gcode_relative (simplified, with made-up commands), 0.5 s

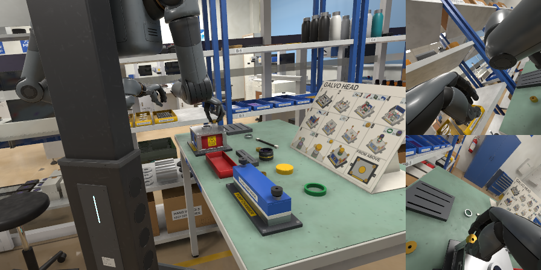R 462 -199 110, 0 0 -100, 18 -98 0, 18, tips 17 29 123, 25 63 124, 6 64 124, -13 42 58. L 436 57 207, 56 -12 -82, -81 14 -57, 12, tips 16 -32 123, 25 -61 124, 6 -61 125, -13 -40 67. Base. Camera -687 -522 377, 91 31 -28, 30 -95 -8

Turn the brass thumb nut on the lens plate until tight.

T1 G91 G1 X0.5 Y0.3 Z0.2 A-0.1 B0.0 C15.9 S23.4
T1 M100 (thumb) -0.1 -7.7 1.3
T1 M100 (index) 0.1 4.2 0.6
T1 M100 (middle) 0.0 5.3 1.0
T1 M100 (ring) 0.1 0.5 -1.8
